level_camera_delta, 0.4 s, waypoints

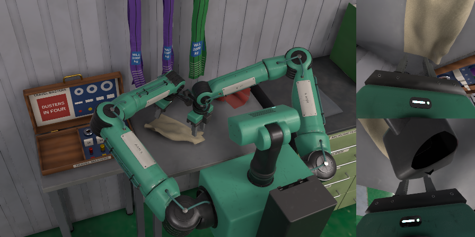R 119 1220 1172, -2 100 2, 66 0 75, 41. L -40 1230 1285, -25 96 15, -53 -1 -85, 41. Base. Camera 1282, 2 70 71, 100 -3 0

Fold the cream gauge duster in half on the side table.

R501544499510506509500 L503538506496504493500 B500500500
